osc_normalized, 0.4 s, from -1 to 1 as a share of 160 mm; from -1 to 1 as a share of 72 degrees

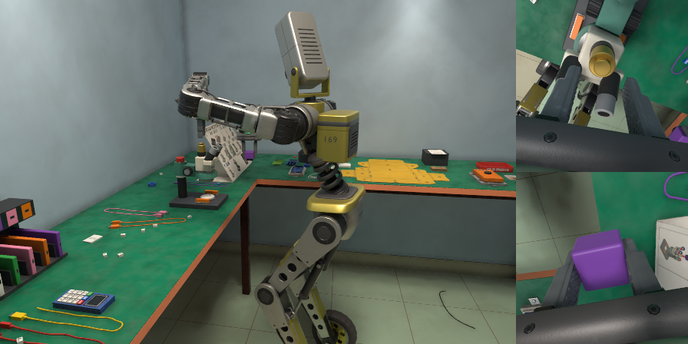R 412 -219 150, 0 0 -100, 94 33 0, 41. L 465 84 294, 3 1 -100, 44 -90 0, 44. Base. Camera -432 1324 540, 45 -86 -26, -89 -46 -1

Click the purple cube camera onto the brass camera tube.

[0.025, 0.110, 0.223, 0.000, 0.000, -0.007, 0.43, -0.173, 0.123, 0.039, 0.000, 0.000, 0.000, 0.20, 0.000, 0.000, 0.000]
